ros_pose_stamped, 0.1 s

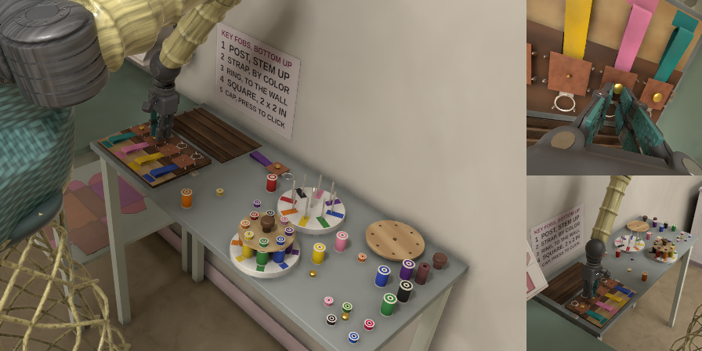R 633 170 42, 2 15 -99, 17 97 15, 16. Base. Camera -363 -900 905, 68 46 -57, 60 -79 7
pose: {position: {x: 0.6327, y: 0.1700, z: 0.0418}, orientation: {x: 0.084, y: 0.994, z: 0.076, w: 0.004}}
gripper: {position: 0.0155}
base: {forward: 0.0000, left: 0.0000, turn_left: 0.000}

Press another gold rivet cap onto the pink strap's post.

pose: {position: {x: 0.6319, y: 0.1702, z: 0.0367}, orientation: {x: 0.084, y: 0.994, z: 0.076, w: 0.004}}
gripper: {position: 0.0107}
